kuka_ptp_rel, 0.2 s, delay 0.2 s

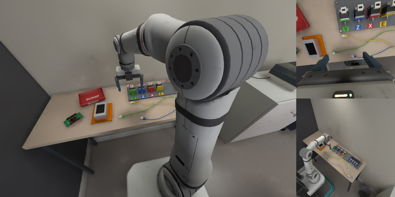R joints -19 6 103 0 71 19, 475 145 180, 0 0 -100, 0 -100 0, 110. Torso joints 381. Base. Head -10 45. Camera 3 135 555, 70 -13 -71, -18 -98 0

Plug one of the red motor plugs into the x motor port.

PTP_REL {A1 -0.02, A2 -0.17, A3 -0.52, A4 0.00, A5 0.70, A6 0.02}
SET_torso({t1 -16.1})
